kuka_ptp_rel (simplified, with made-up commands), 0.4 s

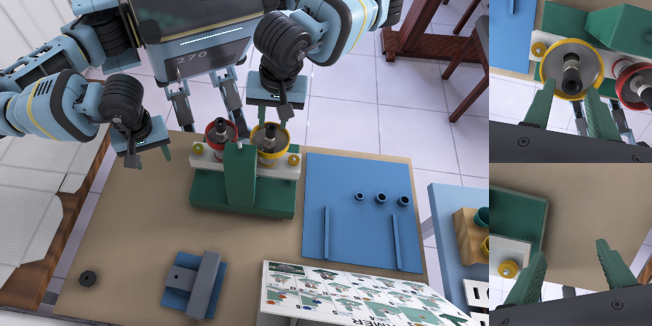R joints 130 57 -81 124 103 -100 72, 419 -242 234, 0 1 -100, -6 -100 -1, 58. L joints 144 16 -87 88 111 -100 45, 487 32 326, 0 0 -100, -49 -87 0, 35. Torso joints 336. Base. Camera 859 -180 871, -47 18 -86, 38 93 -1

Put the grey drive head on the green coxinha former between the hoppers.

R: PTP_REL {A1 -3.89, A2 -8.17, A3 -4.50, A4 -17.56, A5 -7.38, A6 3.95, A7 -0.59}
L: PTP_REL {A1 4.70, A2 11.68, A3 0.19, A4 7.91, A5 4.53, A6 -2.98, A7 12.51}
